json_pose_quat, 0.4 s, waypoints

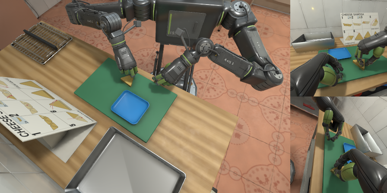R 355 -211 54, -1 -1 -100, 79 61 -1, 3, tips 16 38 124, 24 56 125, 6 56 125, -10 41 63, -21 39 57. L 377 -90 67, -7 -61 -79, -94 30 -14, 2, tips 15 -38 123, 24 -55 124, 6 -56 124, -10 -41 61, -22 -40 55. Base. Camera 753 -46 632, -44 -12 -89, -19 98 -4
{"right": {"position": [0.355, -0.211, 0.054], "rotation": [0.004, -0.441, -0.897, 0.005], "gripper": 0.003, "thumb": [0.016, 0.038, 0.124], "index": [0.024, 0.056, 0.125], "middle": [0.006, 0.056, 0.125], "ring": [-0.010, 0.041, 0.063], "little": [-0.021, 0.039, 0.057]}, "left": {"position": [0.377, -0.090, 0.067], "rotation": [0.213, 0.541, -0.777, 0.241], "gripper": 0.002, "thumb": [0.015, -0.038, 0.123], "index": [0.024, -0.055, 0.124], "middle": [0.006, -0.056, 0.124], "ring": [-0.010, -0.041, 0.061], "little": [-0.022, -0.040, 0.055]}, "base": [0.000, 0.000, 0.000]}

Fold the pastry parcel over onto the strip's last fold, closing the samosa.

{"right": {"position": [0.353, -0.210, 0.055], "gripper": 0.018, "thumb": [0.015, 0.030, 0.124], "index": [0.024, 0.063, 0.125], "middle": [0.006, 0.064, 0.126], "ring": [-0.010, 0.041, 0.065], "little": [-0.022, 0.039, 0.060]}, "left": {"position": [0.377, -0.091, 0.067], "index": [0.023, -0.055, 0.125], "middle": [0.006, -0.055, 0.124], "ring": [-0.011, -0.041, 0.061], "little": [-0.021, -0.040, 0.056]}}
